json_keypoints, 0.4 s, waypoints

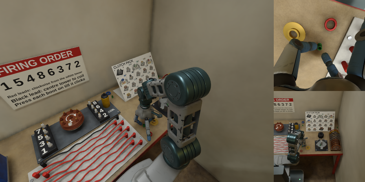R 325 -241 903, -1 0 -100, 51 86 0, 23, tips 0 -21 158, 124 0 138, 0 21 157, -124 0 139. Base. Camera 4 106 1566, 57 -51 -64, -66 -75 0
{"arm": {"points": [326.2, -241.2, 1022.9, 314.3, -259.8, 903.0, 336.5, -222.7, 902.9], "thumb": [0.0, -21.2, 157.5], "index": [124.0, 0.0, 138.2], "middle": [0.0, 21.0, 157.5], "ring": [-123.6, 0.0, 138.5]}, "base": [0.0, 0.0, 0.000]}

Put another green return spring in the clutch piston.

{"arm": {"points": [326.8, -240.8, 1001.7, 314.9, -259.4, 881.8, 337.2, -222.9, 881.6], "thumb": [0.0, -21.3, 157.5], "index": [124.2, 0.0, 138.1], "middle": [0.0, 20.5, 157.4], "ring": [-123.9, 0.0, 138.7]}, "base": [0.0, 0.0, 0.001]}
